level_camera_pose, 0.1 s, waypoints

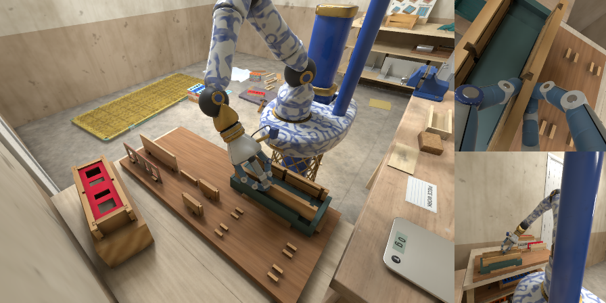R 93 436 372, 51 76 -41, -65 3 -76, 4, tips 0 -19 146, 5 3 146, -5 3 146. Base. Camera 544, -1 65 76, 100 1 0
R523609343551576459435503424004t500500500i500500500m500500500 B500500500

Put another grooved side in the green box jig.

R523610343550576460435502424023t500524487i471484475m527484475
